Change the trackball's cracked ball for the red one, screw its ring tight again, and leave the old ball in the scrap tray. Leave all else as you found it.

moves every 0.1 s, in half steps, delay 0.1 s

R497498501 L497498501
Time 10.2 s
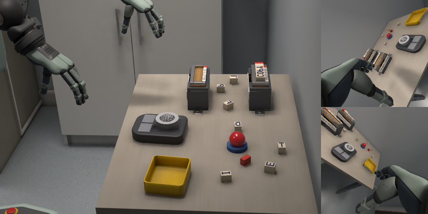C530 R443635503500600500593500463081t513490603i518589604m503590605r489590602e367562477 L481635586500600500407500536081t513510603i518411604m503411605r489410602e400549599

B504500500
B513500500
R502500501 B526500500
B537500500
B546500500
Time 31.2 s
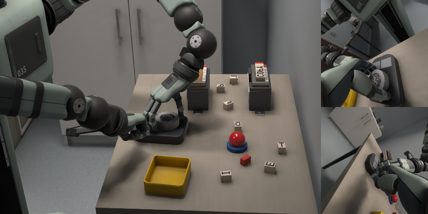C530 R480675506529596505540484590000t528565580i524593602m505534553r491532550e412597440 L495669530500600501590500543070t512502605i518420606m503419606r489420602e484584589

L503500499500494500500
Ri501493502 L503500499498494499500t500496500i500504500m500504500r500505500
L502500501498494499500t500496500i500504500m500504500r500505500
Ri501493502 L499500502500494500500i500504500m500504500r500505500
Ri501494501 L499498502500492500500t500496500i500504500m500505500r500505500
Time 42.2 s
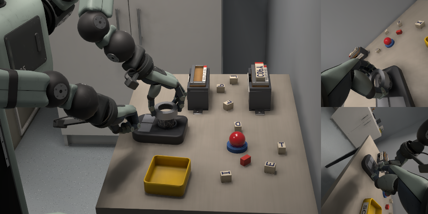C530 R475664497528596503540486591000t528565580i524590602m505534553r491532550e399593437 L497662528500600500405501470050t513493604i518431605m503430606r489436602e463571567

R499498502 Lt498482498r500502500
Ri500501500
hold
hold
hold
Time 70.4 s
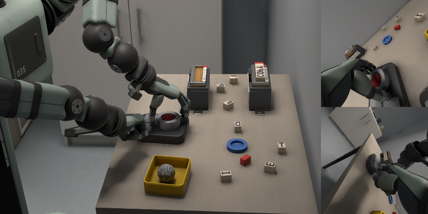C530 R479675506529596504540484590000t528566580i524593602m505534554r492532550e411598440 L498669529500600500404500471064t512499604i518423605m504423605r490422602e464573564

L499500502500506500500t500495500i500505500m500505500r500506500
L499500502500506500500t500495500i500506500m500505500r500505500
L499500502500508500500t500495500m500505500r500505500
L501498503500510500500t500495500i500505500m500505500r500505500
L501498503500516500500t500497500i500502500m500501500r500505500
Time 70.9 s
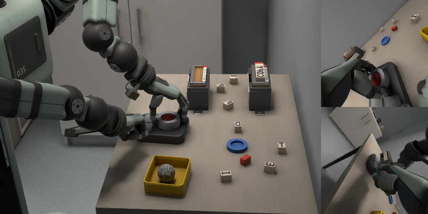C530 R479675506529596504539484590000t528566580i524593602m505534554r492532550e411598440 L497669529500600500403500477053t513494604i518429605m504428605r490429602e464573566

L498498504500530500500t500490500i500505500m500502500
L496500503499548502500t500483499i499508500m500503500
Ri500495502 L496500503499572502500t500482498i499509499m500505499e532486567
L496500503497594501500t500482498i499511499m500507499r500501500
L498500504498604499500i500512499r500503500e544494609
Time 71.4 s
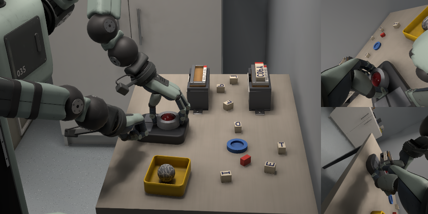C530 R479675506529596504539484590000t528566580i524593601m505534554r492532550e411598440 L497669529500600500402499521051t513491605i517429605m503428605r490433602e470569580

Ri500494502 L497500505498604499500e521490593
L496500504500606500500e510492574
L496500504500608500500
L497500505500610500500
L499500506498610499500
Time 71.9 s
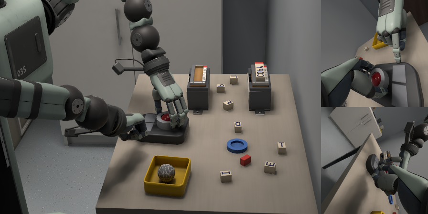C530 R479675506529596504539484590000t528566580i524592602m505534554r492532550e411598440 L496670529500600500470500595050t512492605i518430605m503428605r490434602e476571600

L499500506498610499500
Ri500495502 L500500504500610500500
L500500504500610500500
L500500504500606500500
Ri500494503 L500500504500596500500
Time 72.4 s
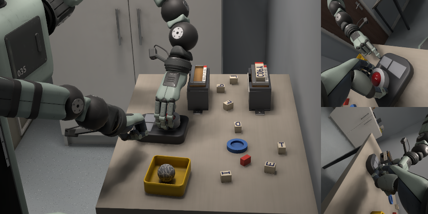C530 R479675506529596504539484590000t528566580i524593602m505534554r492532550e411598440 L497670530500600500563500578050t513492605i518430605m503429605r490434602e482579594

L500500504500580500500
L500500504499554502500
Ri500493502 L500500504499530502500
Ri500492502 L500500504500512500500
hold
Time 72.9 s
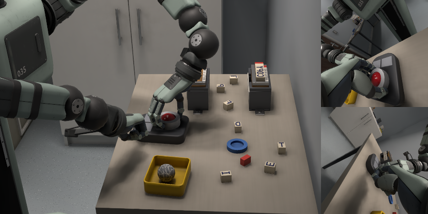C530 R479675506529596505539484590000t528566580i524592602m505534554r492532550e411598440 L497670530500600500590500543050t512492605i518430605m503429605r490434602e482584585

Ri500494502 L500500504500500500500
hold
hold
Ri501495502
hold
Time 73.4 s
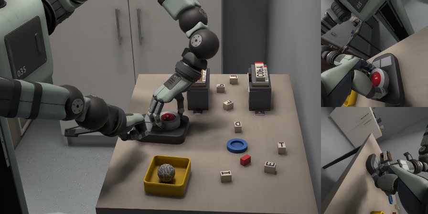C530 R479675506529596504540484590000t528566580i524593602m505534554r492532550e411598440 L497670530500600500590500543050t512492605i518430605m503429605r490434602e482584585

Ri500494502
hold
hold
Ri500494501
Ri501495501 Lt500485498i499509499m501506499
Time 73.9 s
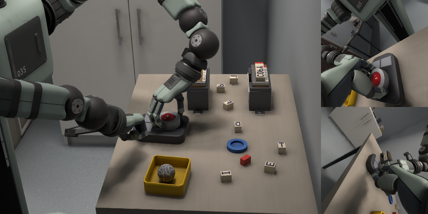C530 R479675506529596504540484590000t528566580i524593602m505534554r492532550e411598440 L497670530500600500590500543050t512492605i518430605m503429605r489434602e482584585

Ri501494501 L498500504500502500500t500494500i500504500m500502500r500501500
L498500504500504500500t500501500i500499500m500499500r500499500
Ri500493502 L501500503500502500500
L501500503500498500500i500499500m500499500r500499500
L499500502500494500500t500501500i500499500m500499500r500499500
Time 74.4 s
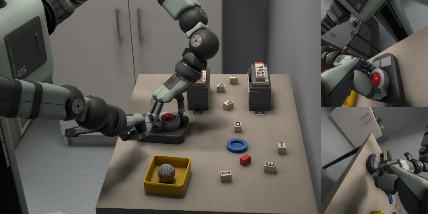C530 R479675506529596504540484590000t528566580i524593601m505534554r492532550e411598440 L497670530500600500591500542054t512494604i518428605m503427605r489433602e482584585

L499500502500490500500t500502500i500498500m500498500r500497500
Ri500493503 L501498503500480500500t501506500i500494500m500494500r500492500
L501496503500468500500t501508500i500492500m500492500r500487500
L499498502500444500500m500494500
L497498501500418500500
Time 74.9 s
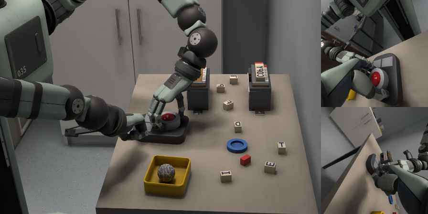C530 R479675506529596504540484590000t528566580i524593602m505534554r492532550e411598440 L497670530500600501576499565069t512501605i518420605m503420605r489421602e482581590

L497498501498406499500t500501500
L498498499498402499500
L499500497500400500500e486476542
L499500497500402500500
L499500497500400500500
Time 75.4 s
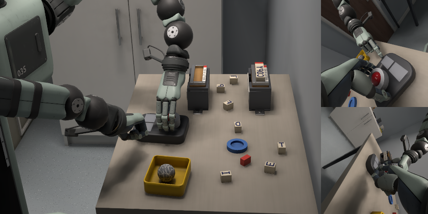C530 R479675506529596504540484590000t528566580i524592602m505534554r492532550e411598440 L496670530500600501508499600071t512502605i518420605m503419605r489419602e478574602

L501498498500400500500
L502498496500400500500
Ri501493503 L502500496500400500500
L504500497500402500500
L503500499500402500500
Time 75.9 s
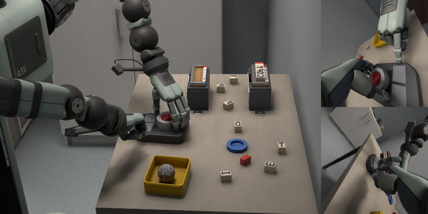C530 R479675506529596504540484590000t528566580i524592602m505534554r492532550e411598440 L497670529499600501427499568071t512502605i518420605m503419605r489419602e468565585

Ri501495502 L504500500498400499500
L504500500499400497500
L504500502501410498500
Ri501494502 L503500504500424500500e492530449
L503498504500448500500e511528474
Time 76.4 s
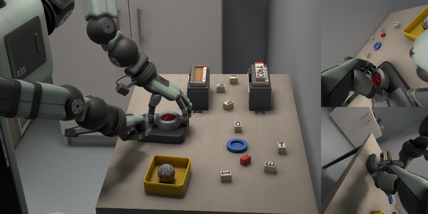C530 R479675506529596504540484590000t528566580i524593602m505534554r492532550e411598440 L497669529500600500401500490071t512502605i518420605m503419605r489419602e458569564

L503500504500470500500
Ri500494502 L501500503500486500500
hold
Ri500494501
hold
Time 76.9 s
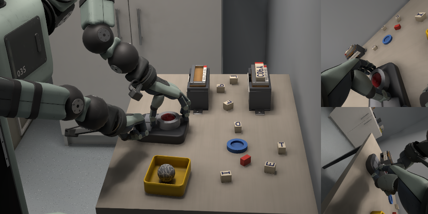C530 R479675506529596504540484590000t528566580i524593602m505534554r492532550e411598440 L498669529500600500405500469071t512502605i518420605m503419605r489419602e459571562

Lt500499500i500501500m500501500r500501500
Ri500493502 L498500504500502500500t500496500i500505500m500504500r500504500
L496500503500504500500t500495500m500505500r500505500
Ri500492502 L497500501500506500500i500505500m500505500r500505500
L499500502498506499500t500496500i500505500m500505500r500505500
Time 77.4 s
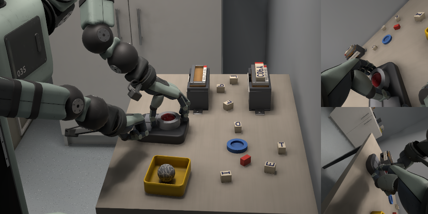C530 R479675506529596504540484590000t528566580i524593601m505534554r492532550e411598440 L497669529500600500404500472061t513498605i518424605m503423605r489424602e459571562

L499498502498506499500t500496500i500505500m500505500r500505500
L499498502499508502500t500496500i500505500m500505500r500505500e509500509
Ri500493503 L499500502499510502500t500496500i500505500m500505500r500505500e511500510
L499500502500514500500t500496500i499500500m500502500r500505500
L497500501500526500500t500496500i500502500r500504500
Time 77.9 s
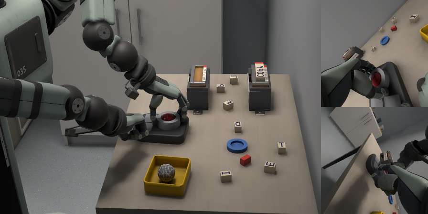C530 R479675506529596504540484590000t528566580i524592601m505534554r492532550e411598440 L497669529500600500402500479053t513494605i518429605m503429606r489430602e460570564

Ri500492503 L497500501500542500500t500489500i500506500m500503500
L498500504500566500500t501483499i500511500m501505499
L496500503500586500500m501506499
L496500503497598501500t501483498i500512499m501507499r500502500
L496500503497600501500
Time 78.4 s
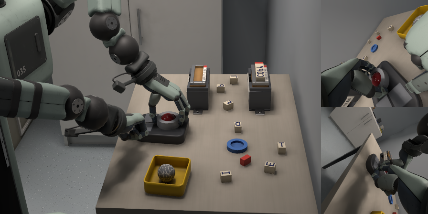C530 R479675506529596504540484590000t528566580i524592602m505534554r492532550e411598440 L497669529500600501406500533051t513492605i518429606m503428605r489433602e466566580

L496500504498598499500m500508499
L496500504500600500500r500503500
Ri500492502 L496500503500600500500e547540586
L496500504500602500500
L497500505498602499500
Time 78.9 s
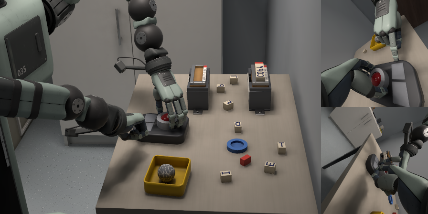C530 R480675506529596504539484590000t528566580i524592602m505534554r492532550e411598440 L496670530500600500475500597050t512492605i518429605m503429606r489435602e478574604

L497500505498602499500
L498500504500590500500
L498500504500574500500
L498500504500552500500
L498500504500532500500
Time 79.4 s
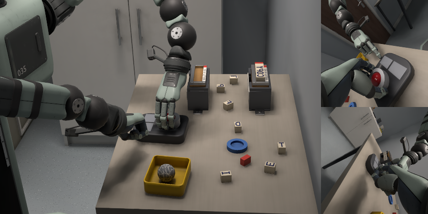C530 R480675506529596504540484590000t528566580i524592602m505534554r492532550e411598440 L496670530500600500544500590050t512492605i518430605m503429606r489435602e482579600

L498500504500514500500
Ri500492503 L498500504500504500500
hold
hold
hold
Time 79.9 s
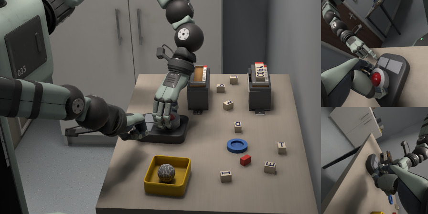C530 R479675506529596504540484590000t528566580i524592602m505534554r492532550e411598440 L496670530500600500553500585050t512492605i518430605m503429606r489435602e482579599

hold
hold
hold
L498500504500502500500t501489499i499506499m500504499r500501500
Lt500498500i500501500m500501500r500501500
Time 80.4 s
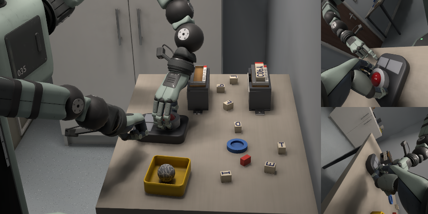C530 R479675506529596504540484590000t528566580i524592602m505534554r492532550e411598440 L496670530500600500553500585050t512492605i518430605m503429606r489435602e482579599

Lt500501500i500499500m500499500r500499500
L499500502500496500500
L499500502500492500500t500501500i500499500m500499500r500498500
L499500502500488500500i500499500m500499500
L501498503500478500500t500504500i500496500m500495500r500495500
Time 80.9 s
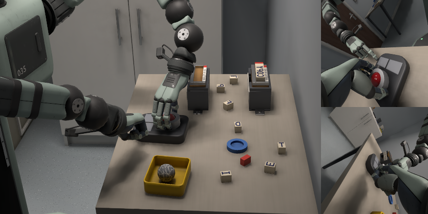C530 R479675506529596504540484590000t528566580i524592602m505534554r492532550e411598440 L496670530500600500551500586054t512494604i518428605m503427606r489433602e482579599

L502496501500462500500t501507500i500493500m500493500r500490500
L503498499500434500500t501507500i500492500m501493500r501487500
L501500498500410500500i500495500
Ri500492502 L498498499500396500500e482478514
L499498497500394500500
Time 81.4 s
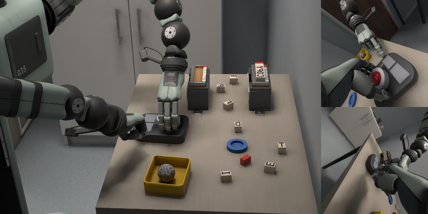C530 R479675506529596504540484590000t528566580i524592602m505534554r492532550e411598440 L497670530500600500499500600069t513502605i518420605m503420606r490420603e479575605

L501500498500396500500
Ri500493502 L502500496500398500500
L502500496500396500500e477490415
L502500496500394500500e483508407
L504500500500394500500
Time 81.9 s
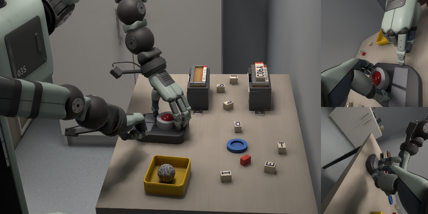C530 R479675506529596504540484590000t528566580i524593602m505534554r492532550e411598440 L497670529500600500418500557070t513502604i518420605m504419606r490419603e473570587

L504500500500394500500
L503500499500404500500
L502500501500420500500
L501500503500446500500
L500500504500468500500
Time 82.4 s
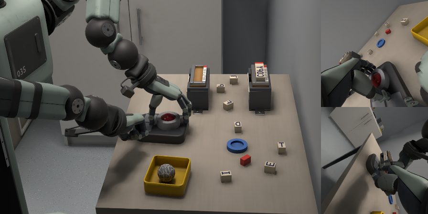C530 R479675506529596504540484590000t528566580i524593601m505534554r492532550e412598440 L498670529500600500402500479070t513502604i518420605m504419606r490419603e465573566

hold
L501500503500496500500
Ri500491503
hold
Lt500499500i500501500m500501500
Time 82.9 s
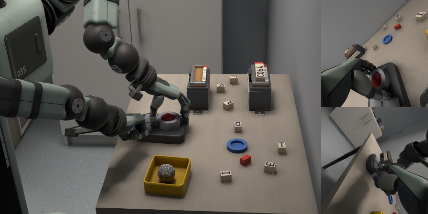C530 R479675506529596504539484590000t528566580i524593602m505534554r492532550e411598440 L498670529500600500405500469070t513502604i518420605m504419606r490419603e464574564

L499500502500504500500t500495500i500505500m500504500r500504500
L497500501500506500500
Ri501491503 L498498504500506500500t500495500i500505500m500504500
L498498504500506500500t500495500i500505500m500505500r500504500
L499500502500506500500t500495500i500505500m500505500r500504500
L499500502500506500500t500495500i500505500m500505500r500504500
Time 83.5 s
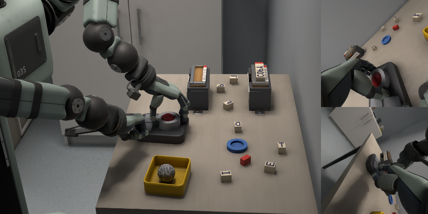C530 R479675506529596504540484590000t528566580i524592602m505534554r492532550e411598440 L497670529500600500403500474055t513495605i518428605m504426606r490425603e464574565

L501500503500510500500t500496500i500505500m500505500r500504500
L501500503500514500500t500501500i500499500m500505500r500504500
Ri500491503 L499500502500528500500t500496500i500502500m500501499r500505500e515496523
L497500501500546500500t500482498i500509499m500504499r500506500
L496500503499570502500t501468494i500517498m500507498
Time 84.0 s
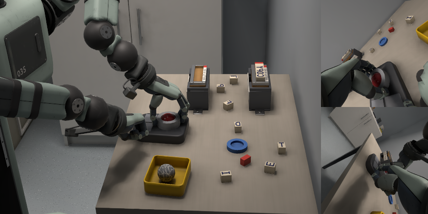C530 R479675506529596504540484590000t528566580i524593602m505534554r492532550e411598440 L497670529500600501400500491053t514494605i518429605m504429605r490431603e467572570

L496500503497592501500t502465492i499520497m500510498
L497500505497600501500t502465491i499521496m500513498
L497500505498600499500t502465491i499522496r500505499e534496604
L498500504498588499500e515494574
L498500504498572499500t500466491r500505499
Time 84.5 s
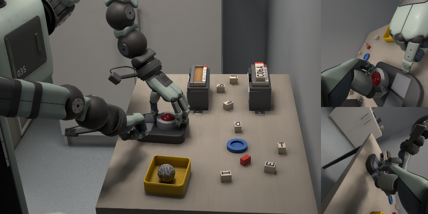C530 R479675506529596504540484590000t528566580i524592602m505534554r492532550e411598440 L497670529500600500429500571049t516491605i517430605m502429605r490435602e474569593

L498500504500554500500
Ri500492502 L498500504500542500500
L496500503500534500500t496466491r501504499
L495500502500528500500
L495500502500520500500t490466491i501524496
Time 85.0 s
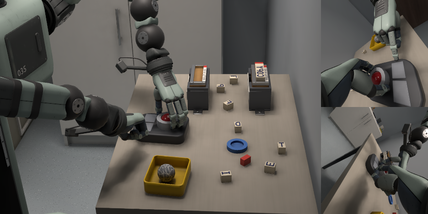C530 R479675506529596505539484590000t528566580i525592602m505534554r492532550e411598440 L497670529500600500459500591048t522490604i516429605m501430605r489437602e477572602

hold
Lt487467490m503513497
R498510499494502504500 Lt486467490i502526495
Lt485467490
Ri499492503
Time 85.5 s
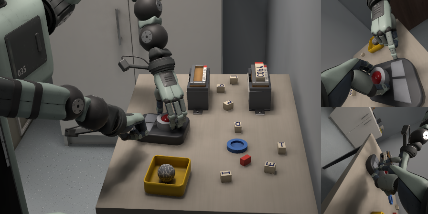C530 R479675506528596505539484590000t528566580i525592602m505534554r492532550e411597440 L497670529500600499461501592048t521489604i517428605m502430605r489437602e477573602

Ri498492503 Lt484467490r501503500
Lt483467490m503514497
Ri497491503
hold
L496500507
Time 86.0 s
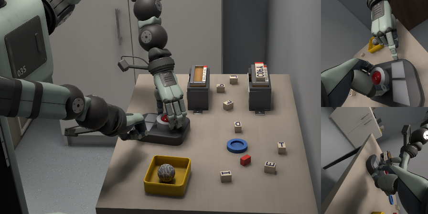C530 R479675506528596505539484591000t528566580i526594602m505534554r492532550e412597440 L497670529500600499461501592048t518489605i517428605m502429606r490436602e477573602

Ri496490503 Lt484467489i501525496r501505499
hold
hold
Ri496489503
Ri496488503
